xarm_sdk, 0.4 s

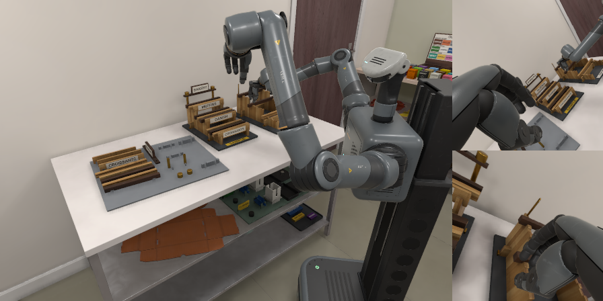R 533 -647 167, 14 -16 -98, 41 -89 20, 19, tips 17 29 124, 25 64 125, 6 65 124, -14 65 121. L 508 126 508, 5 -39 -92, -28 88 -39, 29, tips 17 -24 123, 26 -70 125, 6 -70 124, -15 -70 121. Base. Camera 402 986 728, 16 -86 -48, -99 -16 -3
right.set_servo_cartesian([533.4, -646.8, 167.3, 168.2, -3.7, 25.4])
right.set_gripper_position(168)
right.move_thumb(16.5, 28.7, 124.0)
right.move_index(25.0, 63.8, 124.6)
right.move_middle(5.6, 64.5, 124.2)
right.move_ring(-14.2, 64.7, 120.8)
left.set_servo_cartesian([507.6, 126.2, 508.0, -157.1, -3.9, -163.9])
left.set_gripper_position(260)
left.move_thumb(16.8, -23.8, 123.3)
left.move_index(25.6, -69.7, 124.8)
left.move_middle(5.6, -69.7, 124.3)
left.move_ring(-14.7, -70.3, 120.9)
base.move(0.0, 0.0, 0.0)

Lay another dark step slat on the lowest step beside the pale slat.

right.set_servo_cartesian([535.0, -645.2, 167.4, 168.2, -3.6, 25.4])
right.set_gripper_position(173)
right.move_thumb(16.7, 28.8, 124.0)
right.move_index(25.1, 63.8, 124.6)
right.move_middle(5.6, 65.2, 124.2)
right.move_ring(-13.9, 64.7, 120.8)
left.set_servo_cartesian([507.6, 128.2, 507.7, -157.0, -3.9, -163.9])
left.set_gripper_position(257)
left.move_thumb(16.8, -23.6, 123.3)
left.move_index(25.2, -69.0, 124.8)
left.move_ring(-14.3, -70.7, 120.9)
base.move(27.9, 2.5, 10.5)
